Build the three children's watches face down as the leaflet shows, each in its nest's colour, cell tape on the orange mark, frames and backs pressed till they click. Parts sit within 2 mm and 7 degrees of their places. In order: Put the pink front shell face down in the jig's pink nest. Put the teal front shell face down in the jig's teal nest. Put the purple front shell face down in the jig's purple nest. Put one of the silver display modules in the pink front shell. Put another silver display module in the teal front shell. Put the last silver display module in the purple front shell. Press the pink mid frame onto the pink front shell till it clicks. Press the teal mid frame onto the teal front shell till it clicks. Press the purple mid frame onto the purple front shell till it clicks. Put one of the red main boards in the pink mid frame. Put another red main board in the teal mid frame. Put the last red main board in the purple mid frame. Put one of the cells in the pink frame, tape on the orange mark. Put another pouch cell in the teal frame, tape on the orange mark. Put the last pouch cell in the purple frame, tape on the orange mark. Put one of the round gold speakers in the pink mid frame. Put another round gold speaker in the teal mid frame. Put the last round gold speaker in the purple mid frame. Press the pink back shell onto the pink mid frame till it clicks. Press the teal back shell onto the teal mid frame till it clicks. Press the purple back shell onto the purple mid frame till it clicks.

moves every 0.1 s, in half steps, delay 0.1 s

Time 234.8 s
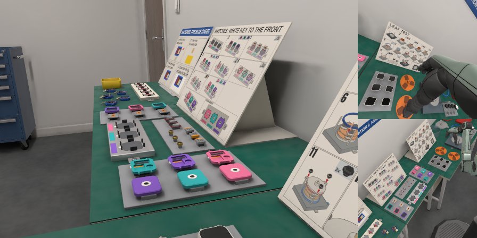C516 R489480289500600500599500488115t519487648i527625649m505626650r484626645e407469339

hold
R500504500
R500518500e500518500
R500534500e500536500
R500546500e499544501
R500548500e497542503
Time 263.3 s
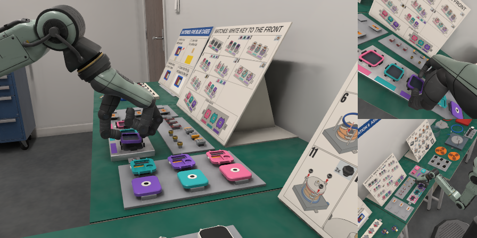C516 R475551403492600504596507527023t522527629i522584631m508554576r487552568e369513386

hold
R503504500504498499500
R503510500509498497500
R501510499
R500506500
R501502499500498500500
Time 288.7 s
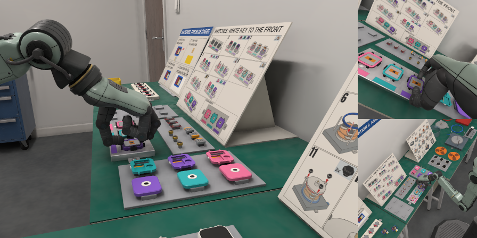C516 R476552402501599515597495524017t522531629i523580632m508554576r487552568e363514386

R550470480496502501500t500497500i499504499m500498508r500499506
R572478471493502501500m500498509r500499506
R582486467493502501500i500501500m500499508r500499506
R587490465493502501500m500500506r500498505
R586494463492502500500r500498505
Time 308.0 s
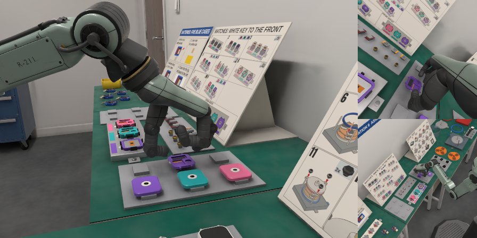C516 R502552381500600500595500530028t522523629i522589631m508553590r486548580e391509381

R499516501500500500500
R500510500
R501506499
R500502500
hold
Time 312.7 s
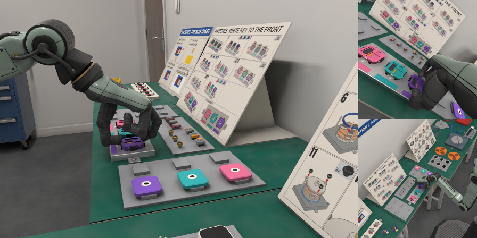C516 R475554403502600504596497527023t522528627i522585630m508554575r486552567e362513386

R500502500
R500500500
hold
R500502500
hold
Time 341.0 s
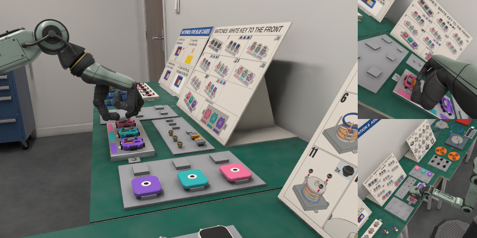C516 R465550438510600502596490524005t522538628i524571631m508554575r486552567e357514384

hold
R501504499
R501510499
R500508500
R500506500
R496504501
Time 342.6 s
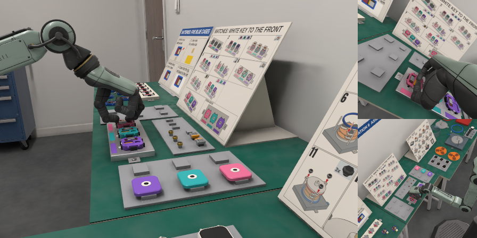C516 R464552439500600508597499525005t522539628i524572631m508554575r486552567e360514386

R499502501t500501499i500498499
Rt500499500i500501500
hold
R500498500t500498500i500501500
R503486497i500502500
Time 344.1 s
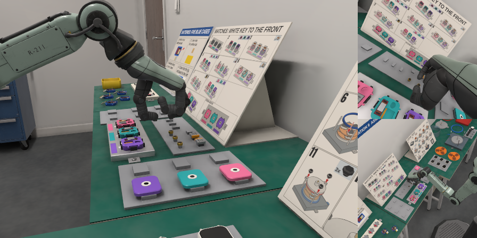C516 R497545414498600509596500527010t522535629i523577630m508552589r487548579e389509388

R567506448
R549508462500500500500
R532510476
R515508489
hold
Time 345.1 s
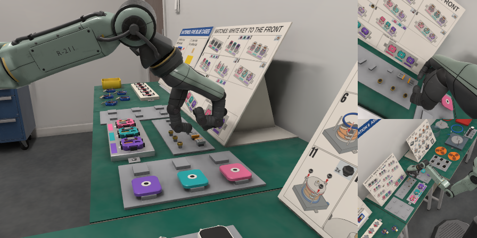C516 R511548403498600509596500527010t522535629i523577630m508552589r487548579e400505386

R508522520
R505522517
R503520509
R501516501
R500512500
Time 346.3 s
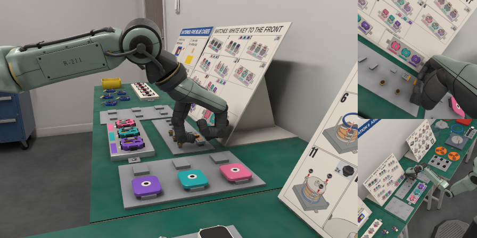C516 R513555407498600508596500528009t522536629i523577630m508552589r487548579e401505387

Ri500495500
Ri500495500
Rt500497499i500499499
Rt501501498i501497498m500500498r500500498
Rt501504497i501496497m500500496r500500496
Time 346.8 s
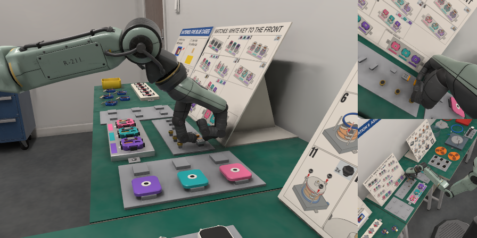C516 R513555407498600508596500528005t522538629i524572630m508552589r487548579e401505387

Rt501506498i501494498
Rm500500496r500500496
R500498500t501506498m500500496r500500497
R497486500i501493497m500500496r500500497
R490470501499500499500t500507497m500500496r500501497
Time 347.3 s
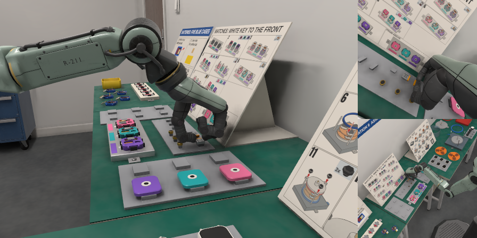C516 R513555407498600508596500528004t522538629i524571631m508552583r487548574e401505387

R464462509499502496500m500500496r500501497
R436464519497502494500
R413474527497502494500t501508497m500500497r500501497
R399484529497502494500
R396494529495502494500m500501498r500501498
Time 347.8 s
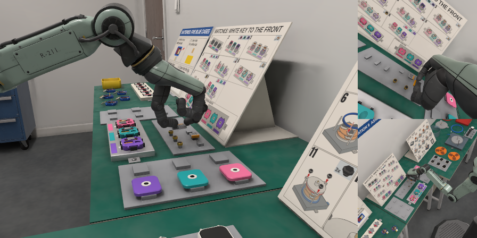C516 R498546411503600506596495526004t522538629i524571631m508552578r487550569e381511388

R396502529495502494500
R403510528497500494500m500501499r500502499
R419514524499500496500
R443520518497502497500
R469522510
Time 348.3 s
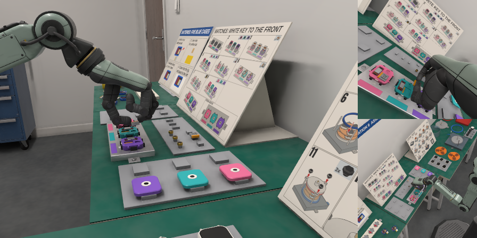C516 R472548418510599502596490525005t522538629i524571631m508554576r487552567e357513385

R487514504500500500500
hold
hold
R500500500
R500502500
R501506499
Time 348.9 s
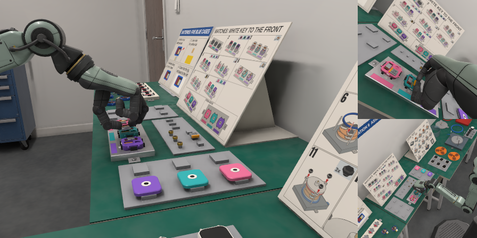C516 R470550419510599502596490525005t522538629i524571631m508554576r487552567e355513385

R503508500501498501500
R501508501
R500506500500500500500
R496502501
R494500503
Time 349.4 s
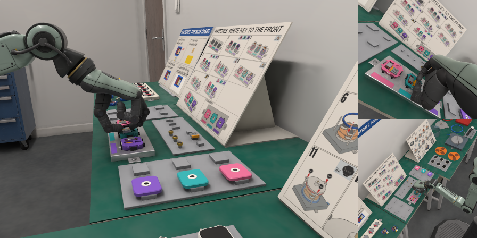C516 R470552419510599502596490525005t522538629i524571631m508554576r487552567e354513385

R493502504501500501500
R494502503503500506500
R499502501505500514500
R500504500508500517500
R500502500505500511500
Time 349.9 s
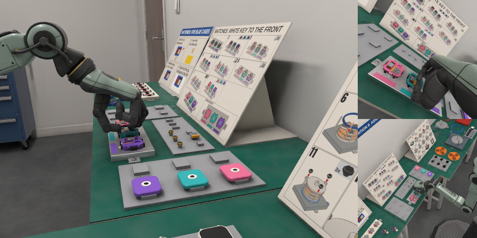C516 R469552420503600505597496525004t522539629i524572631m508554576r487552567e358514385

hold
hold
hold
R499502501t501505498i501494497
Rt500502499i500498499
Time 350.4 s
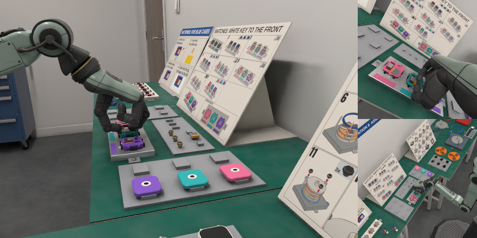C516 R469552420500600507597499525004t522539629i524572631m508554576r487552567e359514386

Rt500499500i500501500
R499498501
R500490500500502500500t500498500i500501500
R503482500500508500500t500498500i500501500
R511480500499522501500t500496500i499504500m500499503r500499503
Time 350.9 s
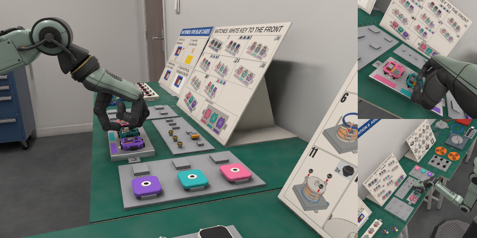C516 R469551420500600507598499522006t521538629i524573631m508554576r487552567e359514386

R521482499498534504500t500495500i499506499m500500507r500499506
R534484498497544506500t501497500m500500507r500499506
R545488501494552505500m500500507r500499506
R551490502494554505500i500501500m500500506r500498505
R554492499496554504500m500499506r500498505
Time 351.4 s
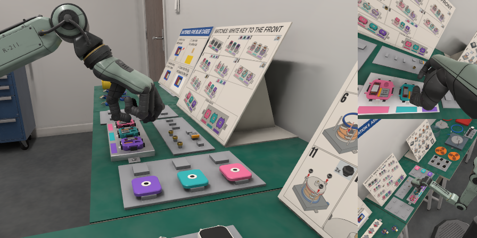C516 R479547420498600505598503479013t522534629i523579630m508553586r487550576e372513390

R557494499494554503500r500498504
R557498499493554504500
R557498499493554504500r500500501
R557498499494554503500
R555500500494554503500
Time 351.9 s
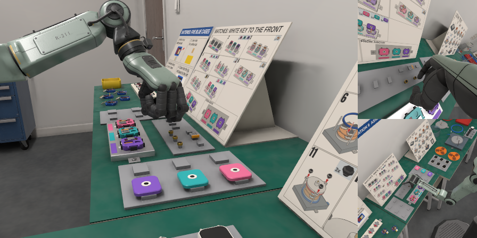C516 R494546419496600502573504432013t522534629i523579630m508552589r487548580e395506401

R552502500494554503500
R547502500494552503500
R541504500494548503500
R530504500493540501500
R517504501494532500500
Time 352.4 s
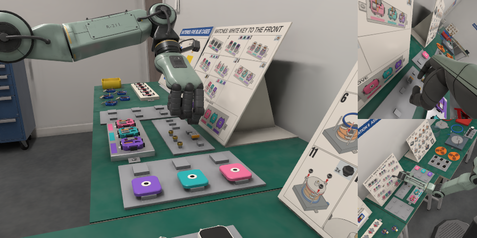C516 R506547419493600499534501406013t522534629i523579630m508552589r487548580e417492412

R507502499497520500500
hold
hold
hold
R506510497500496500500
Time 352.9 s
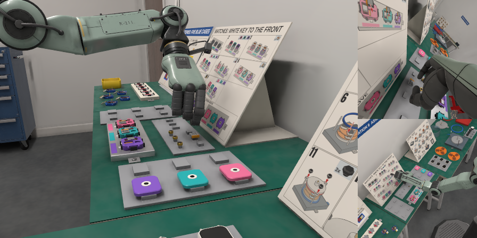C516 R507547419493600498525500403013t522534629i523579630m508552589r487548580e421489413

R512520492
R513524491500496500500
R512524492501496499500
R506520495
R501516499
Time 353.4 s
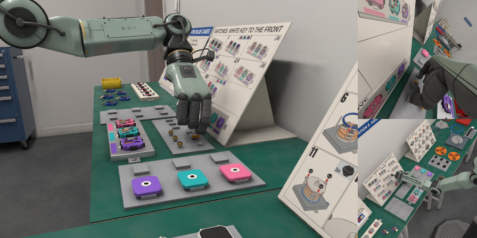C516 R510554417493600498529500404013t522534629i523579630m508552589r487548580e422488412

R500510500
R500506500
R500504500
hold
hold
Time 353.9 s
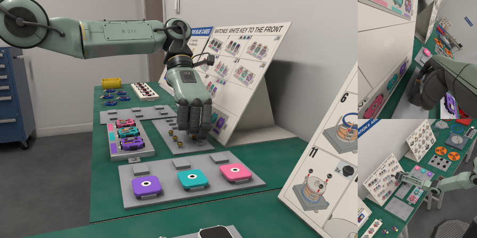C516 R510555417494600498529500404013t522534629i523579630m508552589r487548580e422488412

hold
Rt500503500i500497500
Rt500505500i501495500
hold
Ri501495500
Rt500497500i500499500
Rt500500499i500497499m500500498r500500499
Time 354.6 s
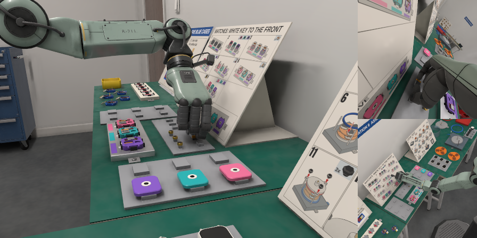C516 R510555417494600498529500404007t522537629i524575631m508552589r487548580e422488412

Rt500501498i500498498m500500496r500500496
Rt500503499i500497499
Rt500504499i500496499m500500496r500500496
Rm500500496r500500497
R500494500500498500500t501505498i501495498m500500496r500500497
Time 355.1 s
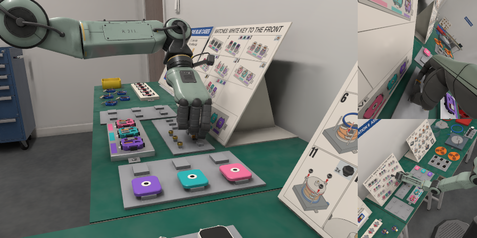C516 R510555417494600498529500404007t522537628i524573630m508552585r487549575e422488412

R499486499500494500500t501506498i501494498m500500496r500500497
R496480498503484500500t501507497i501494497m500500496r500501497
R494478497504470499500i501493497r500501497
R489482494503458497500t501508497m500501497r500501497
R485486492504452496500
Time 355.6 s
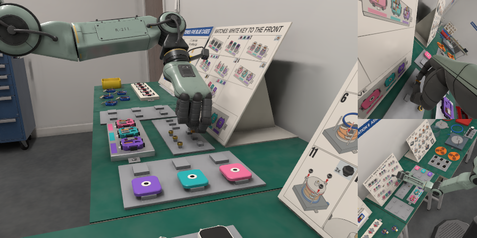C516 R509551416495600499545502411007t522536629i524573631m508552579r487550570e414496408

R482488492506448497500m500501498r500501498
R478488491504444496500
R476490489504444496500
R475492488504444496500m500501499r500501499
R473494489504444493500
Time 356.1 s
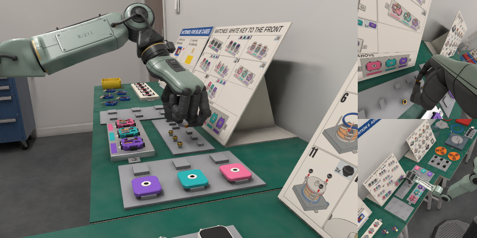C516 R504547414498600501583503445008t522537629i524573631m508554576r487551568e396506398

R473496489504444493500
R472496488503444494500
R472496488503444494500
R472498488503444494500
R474500486503444494500
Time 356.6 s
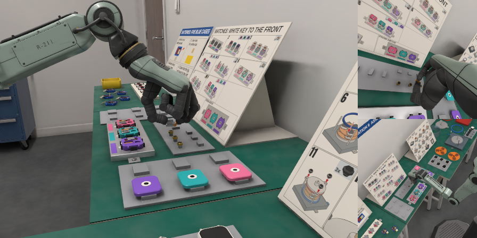C516 R496546411502600503600498497008t522537629i524573631m508554576r487551567e382511390

R474500486503444494500
R472500488502444493500
R472502488500444494500
R473502489500444494500
R475502488500444494500
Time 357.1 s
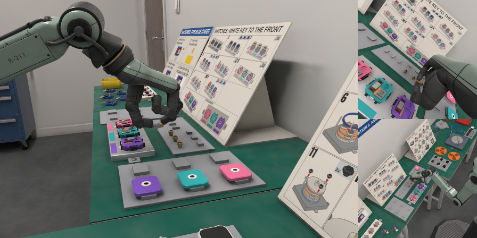C516 R489546408506600506587492549008t522537629i524573631m508554576r487551567e378512386

R474502486500444494500
R474502486499442493500
R473504489497442494500
R473506489497444494500
R476506489497444494500
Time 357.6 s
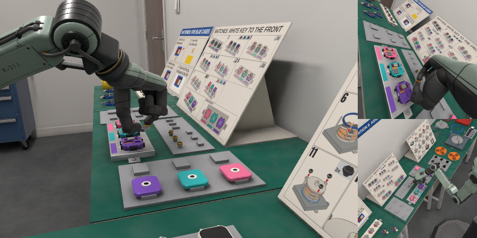C516 R481546405511599509548487587008t522537629i524573631m508554576r487551567e383511383

R476506489496444493500
R479506489496444493500
R480508491495446494500
R485508492495450494500
R489510494496458496500
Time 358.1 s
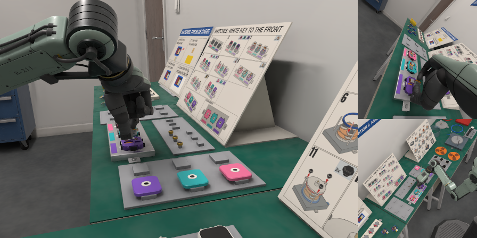C516 R476548402514598512497489599008t522537629i524573631m508554576r487551567e391509380

R494512497496470498500
R497510500497484500500
hold
R500502500
hold
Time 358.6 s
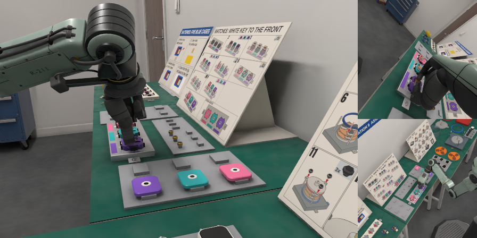C516 R474550402514598512478491597008t522537629i524573631m508554576r487551567e394508380

hold
R499506499
R499510499
R499510499
R499506499
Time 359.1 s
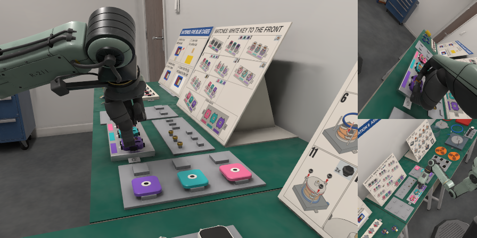C516 R474552402514598512478491597008t522537629i524573631m508554576r487551567e394508380

R497504497
R496504496
R495502494496500501500
R496502496493500504500
R499504499488500508500
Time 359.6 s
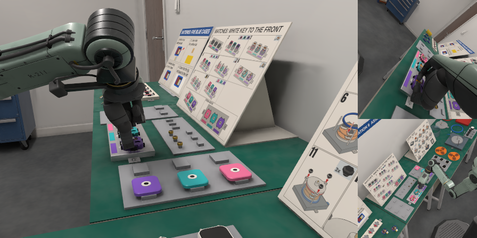C516 R474552401513599510478493597008t522537629i524574631m508554576r487551567e394508380

R500504500486500508500
R500504500490500507500
hold
R500502497
hold
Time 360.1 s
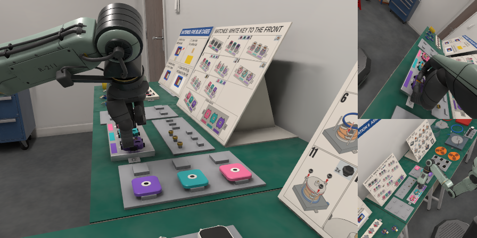C516 R473552401508600503478499598008t522537629i524574631m508554576r487551567e396507381

Rt501505498i501494498
R500504497t500502499i500498499
Rt500499500i500501500
hold
R500500497t500498500i500501500
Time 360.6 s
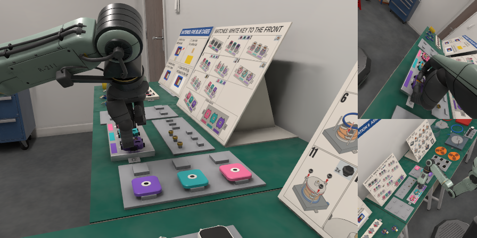C516 R473552400508600503478499598009t522537629i524575630m508554576r487551567e396507381

R501488499499504501500t500498500i500501500
R511476500500508503500t500496500i499503500
R537472501500516506500t500498500i499504500m500499502r500499502
R564478501501526510500m500499506r500498506
R582486500501532513500m500499507r500497508
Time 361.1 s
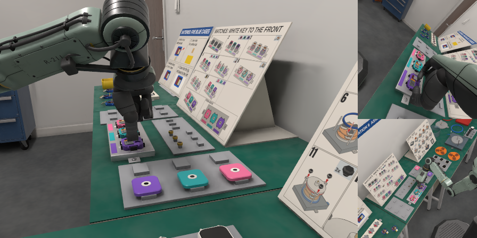C516 R481547400504600502491498600013t522534629i523579630m508553578r487550569e403504380

R589492499500534511500m500500507r500498508
R588498500498532510500m500500507r500499506
R579502500498530510500m500499506r500500504
R561506501498526507500
R540508501498522504500m500500502
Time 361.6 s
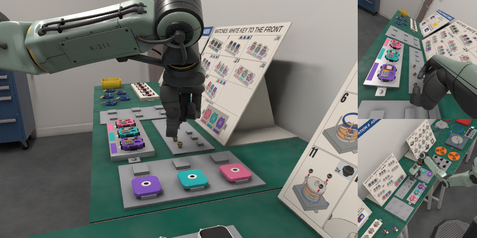C516 R502547400492600502520500598013t522534629i523579630m508552588r487548579e420494378

R518506502499512501500r500500501
hold
hold
R497504503t500502500i500498500
R497508506t501505500i501495500
